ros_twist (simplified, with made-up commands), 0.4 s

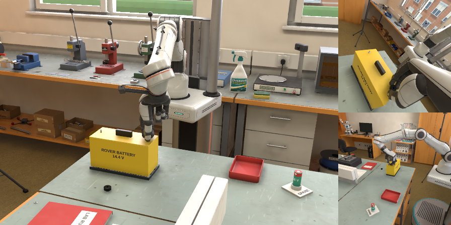R 604 218 157, 0 1 -100, -78 -63 -1, 13, tips 25 50 175, 33 85 177, 8 84 176, -14 57 89, -30 57 79. Base. Camera 1650 927 686, -81 -48 -33, -52 85 2

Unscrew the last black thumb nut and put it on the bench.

twist: {linear: {x: -0.005, y: 0.002, z: 0.002}, angular: {x: 0.01, y: 0.01, z: 2.04}}
gripper: {position: 0.000}
thumb: {thumb_x: -0.009, thumb_y: -0.026, thumb_z: 0.013}
index: {index_x: 0.003, index_y: 0.013, index_z: 0.006}
middle: {middle_x: 0.001, middle_y: 0.012, middle_z: 0.008}
ring: {ring_x: -0.002, ring_y: 0.003, ring_z: -0.012}
little: {little_x: -0.002, little_y: 0.003, little_z: -0.009}
cmd_vel: {linear: {x: 0.000, y: 0.000}, angular: {z: 0.000}}
